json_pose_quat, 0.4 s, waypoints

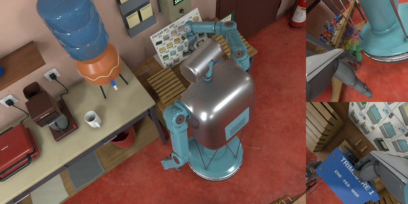R 449 -255 844, -89 10 -45, 46 10 -88, 0, tips 18 52 118, 21 63 127, 4 61 126. L 104 322 407, -8 12 -99, -57 81 14, 96, tips 15 12 123, 21 -106 124, 4 -106 125. Base. Camera -408 524 2327, 46 -18 -87, -62 -77 -17
{"right": {"position": [0.449, -0.255, 0.844], "rotation": [0.416, -0.591, -0.613, 0.319], "gripper": 0.000, "thumb": [0.018, 0.052, 0.118], "index": [0.021, 0.063, 0.127], "middle": [0.004, 0.061, 0.126]}, "left": {"position": [0.104, 0.322, 0.407], "rotation": [0.020, 0.298, -0.952, -0.068], "gripper": 0.096, "thumb": [0.015, 0.012, 0.123], "index": [0.021, -0.106, 0.124], "middle": [0.004, -0.106, 0.125]}, "base": [0.000, 0.000, 0.000]}

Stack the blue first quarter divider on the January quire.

{"right": {"position": [0.450, -0.256, 0.840], "thumb": [0.019, 0.060, 0.114], "index": [0.021, 0.057, 0.125], "middle": [0.004, 0.057, 0.125]}}
